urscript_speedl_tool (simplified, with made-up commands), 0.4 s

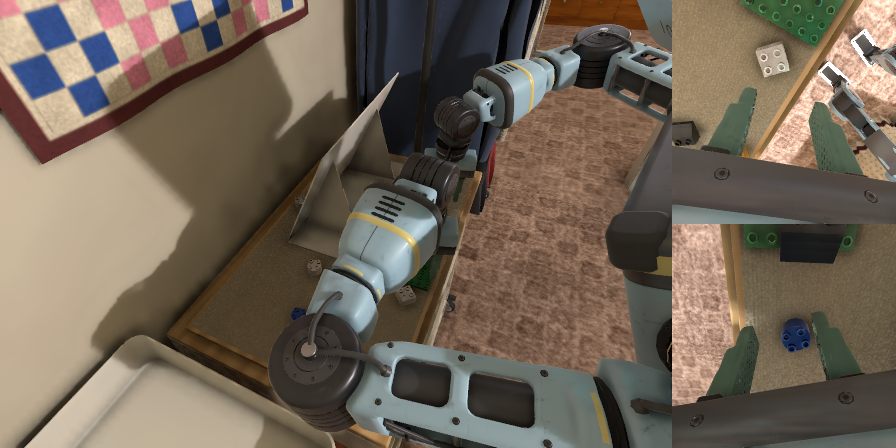R 226 591 704, 1 100 1, -98 0 18, 46. L 116 545 437, 0 100 0, 98 0 -19, 46. Base. Camera 668, -5 69 72, 100 7 0

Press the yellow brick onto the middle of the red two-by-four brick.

right: speedl(in_tool([-0.045, 0.014, 0.000, 0.00, 0.00, 0.02]), a=5)
right: rq_move(147)
left: speedl(in_tool([-0.046, -0.011, 0.010, 0.00, 0.00, -0.06]), a=5)
left: rq_move(147)
set_base([0.000, -0.001, 0.000])
